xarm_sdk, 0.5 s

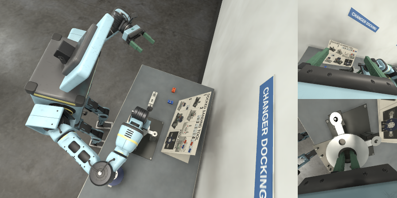R 446 -155 169, 1 2 -100, 95 -32 1, 17. L 422 190 495, 84 -51 -21, -45 -85 25, 110. Base. Camera 461 -457 1154, 2 45 -89, 99 12 8
right.set_servo_cartesian([446.5, -155.0, 169.4, 179.7, -1.1, 71.3])
right.set_gripper_position(132)
left.set_servo_cartesian([422.2, 189.6, 495.5, 129.3, -70.8, 21.1])
left.set_gripper_position(850)
base.move(0.0, 0.0, 0.0)

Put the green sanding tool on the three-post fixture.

right.set_servo_cartesian([446.5, -156.0, 161.3, 179.6, -1.0, 71.0])
right.set_gripper_position(349)
left.set_servo_cartesian([421.3, 189.7, 496.0, 129.3, -70.9, 21.2])
base.move(-0.1, 0.0, 0.0)
